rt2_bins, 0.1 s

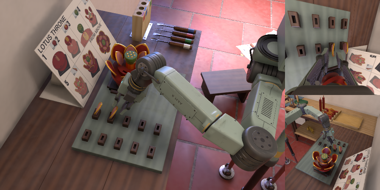R 693 203 124, 40 0 -92, 92 0 40, 22. Base. Camera 486 835 971, 13 -63 -76, -97 -26 5

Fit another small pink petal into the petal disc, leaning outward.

0 130 128 125 128 128 128 207 128 128 128
